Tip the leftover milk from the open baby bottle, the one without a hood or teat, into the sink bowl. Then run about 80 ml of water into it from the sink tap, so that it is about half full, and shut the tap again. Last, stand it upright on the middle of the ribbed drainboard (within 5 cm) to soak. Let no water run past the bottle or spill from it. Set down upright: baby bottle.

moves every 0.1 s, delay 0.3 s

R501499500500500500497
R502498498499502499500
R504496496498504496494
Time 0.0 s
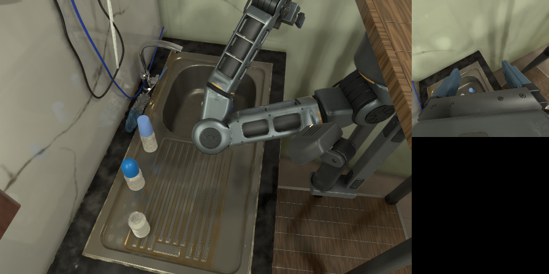C554 R557625454539563568586503449094e501657368

R507493491495509492500
R509490485492514488500
R511486479489519484497
R513484475487523481494
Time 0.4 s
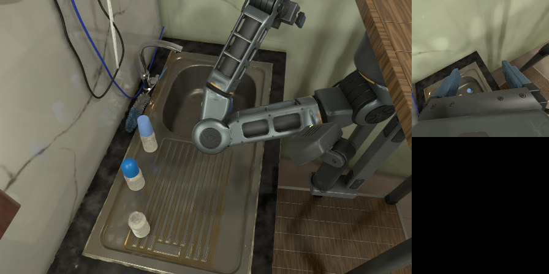C554 R558625452544562565584498445092e501657368

R514482473485525479500
R513481472484525479497
R512480471484526480500
R511479471484526480497
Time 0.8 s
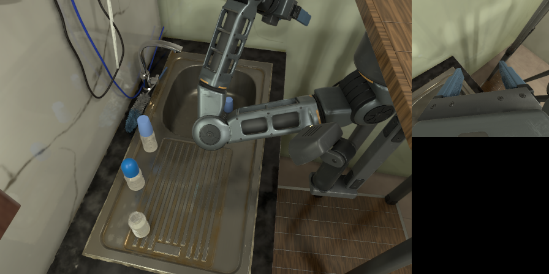C554 R562619443573556538561470427082e501659372

R510479471484527481500
R509479472484527482500
R506481472484528484500
R500483473485528488500
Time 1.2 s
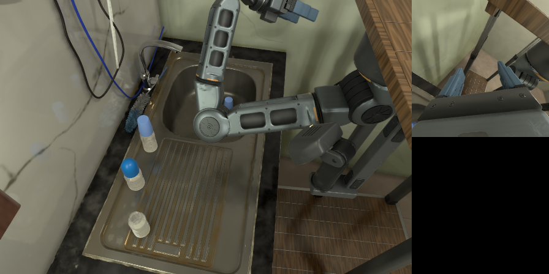C554 R566611431593535496519441422076e502662381

R491488474488529494500
R482493476491531501500
R477498480494530505500
R477500484497525507500
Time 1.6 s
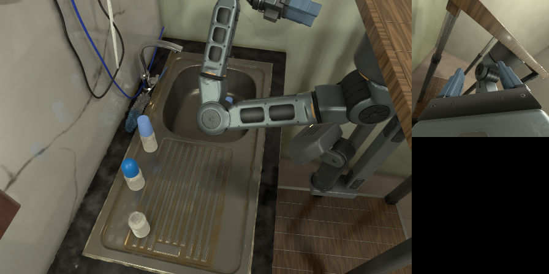C554 R567604420588511454477425438076e504666390

R479501486499522508500e504496521
R479500487500521508500e524522548
R479501489500520508500e542537567
R479503490500520508500e546533564
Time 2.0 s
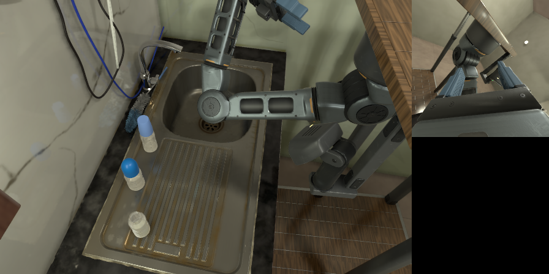C554 R558604413566511426461420454076e505664399

R478503489500521509500e538521547
R472503487500525511500e532513537
R466502486501530513500e530510533
R463504487504532514500e532509532
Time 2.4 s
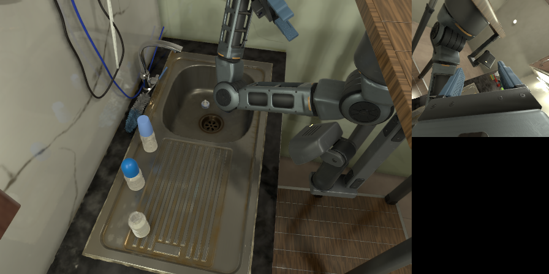C554 R548605407537517409459415468076e518674421

R462506491506531513500e534509530
R463513501512527512500e534505530
R463521512518522510500e536500532
R463529525525516507500e543493538
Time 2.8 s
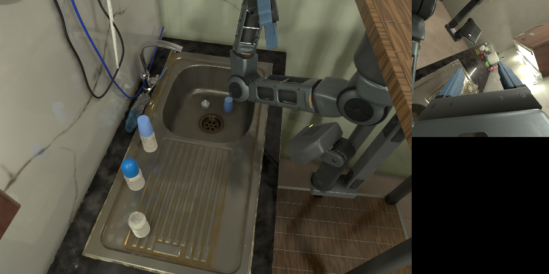C554 R533607402493523403465409480076e531678435

R464536535531512504500e553485545
R465540543535509501500e557476547
R466542546536507499500e552470540
R467541547536506498500e545466533
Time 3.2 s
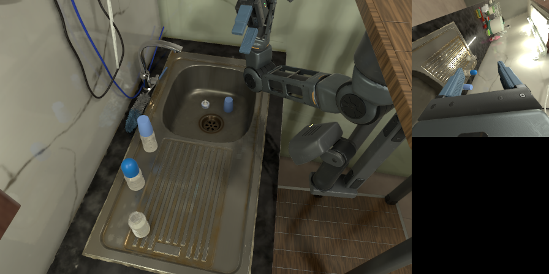C554 R517617409463546419469412464076e546678449

R467540547536505497500e541461529
R467539548536505496500e536452526
R468538548536504495500e533443523
R468535546533504495500e524439517
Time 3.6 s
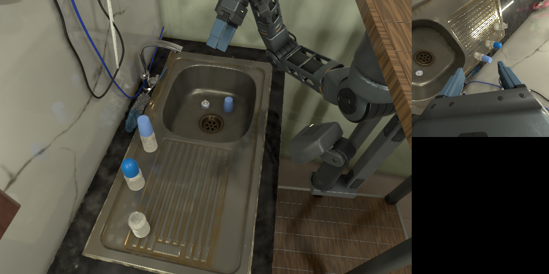C554 R504632425458576450464435433076e566667465

R468532543529503495500e511441510
R467527537522502496500e495461503
R467523531515501497500
R468518522507501499500
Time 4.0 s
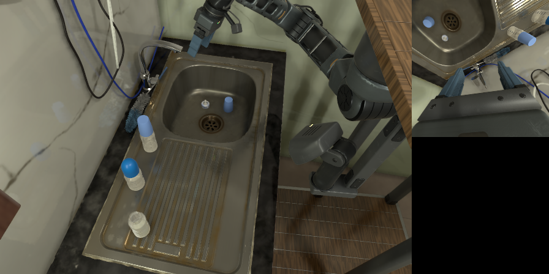C554 R490649445463593495456477413076e579645475

R471513515
R479509509
R486505505
R493501502
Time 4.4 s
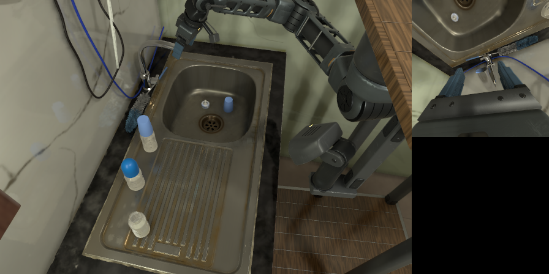C554 R474660460467593517453500412076e574635475

hold
hold
hold
hold
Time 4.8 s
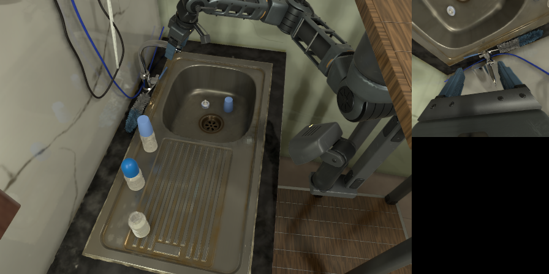C554 R469663462467593517454500411076e570636474

hold
R502497498
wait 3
R498498495501501500500
R495498489501502500500
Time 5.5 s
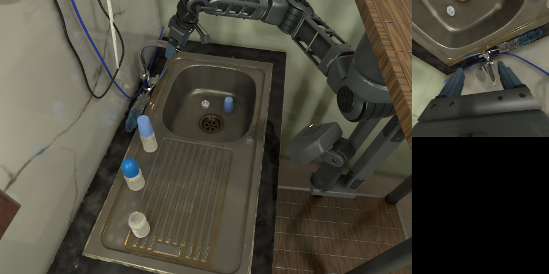C554 R469662462467593517454500411076e570636474

R490498480500505500500
R486498474500510501500
R482498470500515501500
R479498469500519501500e462487485
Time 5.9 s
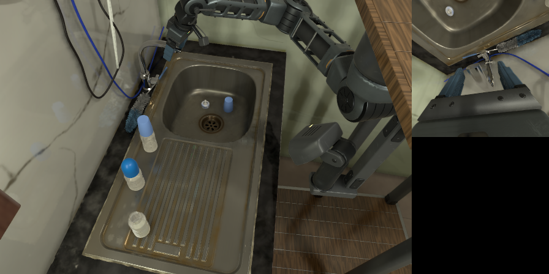C554 R467662459467593518452500413076e568635473

R476498471500521500500
R473498474500522501500e460473479
R472498477500522501500e462470477
R473497481500520501500e463477475
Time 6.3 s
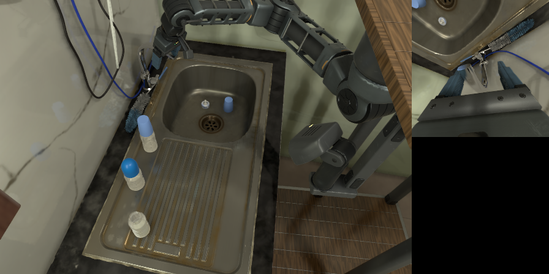C554 R460662447472593525433500426076e557632469

R479497486500515500500e471488479
R487497492500510501500e482491486
R494497496
hold
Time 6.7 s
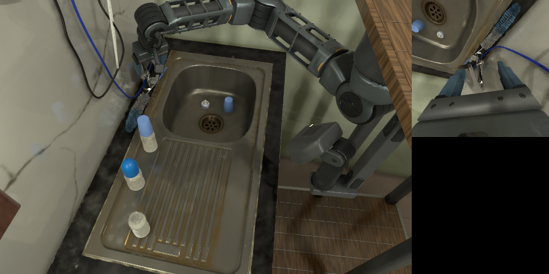C554 R448662439481593532414500449076e541622459

R500498499500500500500
R501498499
hold
R504498498
